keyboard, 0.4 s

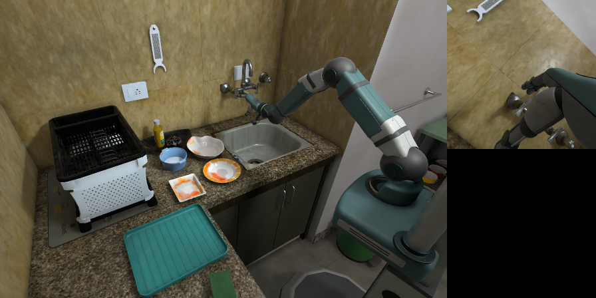R 102 545 1183, -44 60 66, -34 -80 50, 96, tips 15 -12 123, 21 106 124, 4 106 125. Base. Camera 762, 0 57 82, 100 -1 0

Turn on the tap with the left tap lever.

> a15 f2 w38 e1
